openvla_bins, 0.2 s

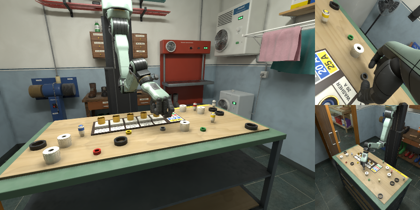R 17 55 680, 4 97 25, 66 16 -73, 23, tips 22 27 129, 22 86 131, 8 52 90, -13 49 79. Base. Camera 300, -2 -96 -27

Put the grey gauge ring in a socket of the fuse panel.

132 145 114 126 118 125 51 128 128 128 128 128 128 128 128 128 128 128 128 128 128 128
